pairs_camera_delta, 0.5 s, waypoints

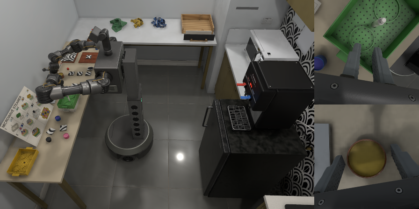R -1037 -220 2161, -36 68 64, -25 -73 63, 76. L -791 -69 1865, -13 41 90, 91 -32 28, 20. Base. Camera 1522, 0 -65 -76

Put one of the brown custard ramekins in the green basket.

R: position x=+0 y=+0 z=+0 grip=-20 | L: position x=+0 y=+0 z=+0
